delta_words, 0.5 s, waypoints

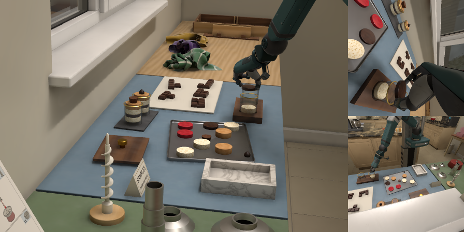R 275 537 1885, 28 82 49, -87 0 50, 28, tips 15 17 125, 15 76 125, 6 44 67. Camera 1439, 1 33 94, 100 -4 0

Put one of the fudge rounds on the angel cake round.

R right 7 down 22 away 18 tipaway 0 close 15t500505500i500496499m500500500
